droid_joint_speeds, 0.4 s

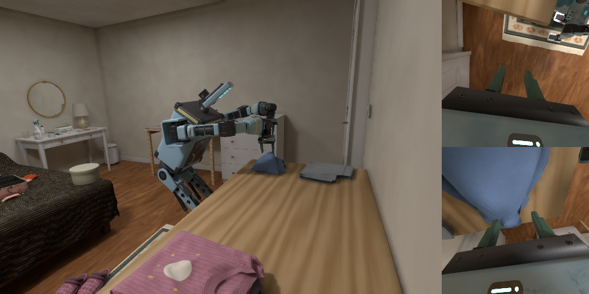R joints 127 -1 -95 63 -77 74 -27, 570 102 885, 1 26 -97, -100 0 -1, 66. L joints 141 65 -98 96 -73 93 121, 512 378 959, 0 -17 -99, -100 0 0, 40. Torso joints 334. Base. Camera 1000 -1531 1333, -43 87 -24, 90 43 -4

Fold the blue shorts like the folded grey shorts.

[-0.07, -0.04, -0.03, -0.04, -0.04, -0.05, 0.00, 0.40, 0.00, 0.00, 0.00, 0.00, 0.00, 0.00, 0.00, 0.63, 0.000, 0.000, 0.000, 0.000]
